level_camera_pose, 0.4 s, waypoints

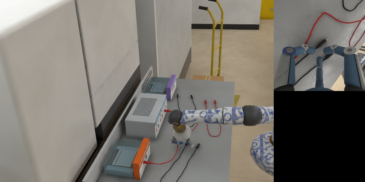R 177 1076 1432, 22 89 41, 97 -24 -2, 24, tips 0 -20 133, 17 10 132, -17 10 132. Base. Camera 1109, -3 47 88, 100 7 0
R544769608522589541597476498024t500500500i500500500m500500500 B500500500

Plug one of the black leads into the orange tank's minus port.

R546774614524592532597479487024t500499499m499500500
